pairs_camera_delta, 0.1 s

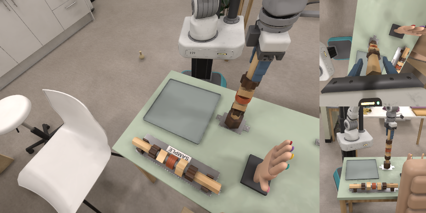R 258 -104 456, 14 56 81, -20 82 -53, 60. Camera 656, -14 -56 -82

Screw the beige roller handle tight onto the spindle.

position x=-2 y=+0 z=+0 grip=+1
